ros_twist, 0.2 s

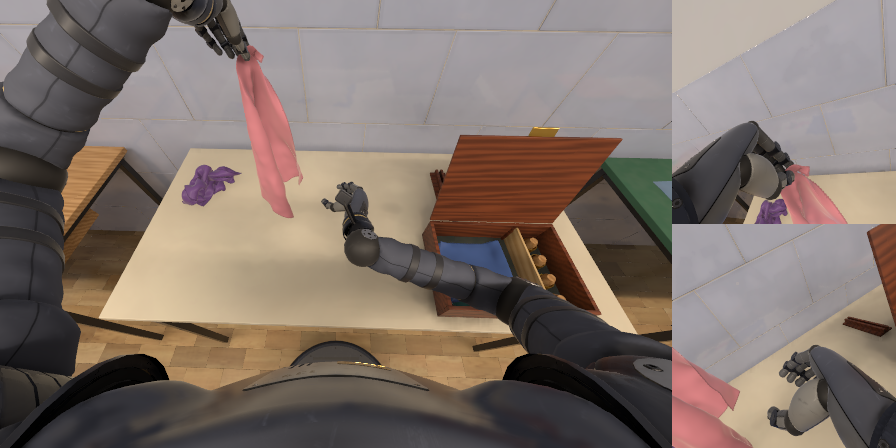R 528 6 216, 60 64 -48, 73 -69 0, 45, tips 15 17 124, 21 77 125, 4 77 125, -13 78 122, -28 79 109. L 631 170 516, 41 -15 -90, -87 -35 -34, 0, tips 13 -35 124, 19 -50 125, 2 -48 125, -12 -47 122, -28 -49 109. Base. Head 0 57. Camera 120 0 708, 54 0 -84, 0 -100 0

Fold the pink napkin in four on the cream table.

right_twist: {linear: {x: 0.019, y: 0.032, z: 0.003}, angular: {x: -0.02, y: 0.03, z: -0.11}}
right_gripper: {position: 0.045}
right_thumb: {thumb_x: 0.000, thumb_y: 0.000, thumb_z: 0.000}
right_index: {index_x: 0.000, index_y: 0.000, index_z: 0.000}
right_middle: {middle_x: 0.000, middle_y: 0.000, middle_z: 0.000}
right_ring: {ring_x: 0.000, ring_y: 0.000, ring_z: 0.000}
right_little: {little_x: 0.000, little_y: 0.000, little_z: 0.000}
left_twist: {linear: {x: 0.035, y: 0.006, z: 0.000}, angular: {x: -0.15, y: 0.00, z: 0.40}}
left_gripper: {position: 0.000}
left_thumb: {thumb_x: 0.000, thumb_y: 0.000, thumb_z: 0.000}
left_index: {index_x: 0.000, index_y: 0.000, index_z: 0.000}
left_middle: {middle_x: 0.000, middle_y: 0.000, middle_z: 0.000}
left_ring: {ring_x: 0.000, ring_y: 0.000, ring_z: 0.000}
left_little: {little_x: 0.000, little_y: 0.000, little_z: 0.000}
cmd_vel: {linear: {x: 0.000, y: 0.000}, angular: {z: 0.00}}
head: {pan: 0.00, tilt: 0.00}
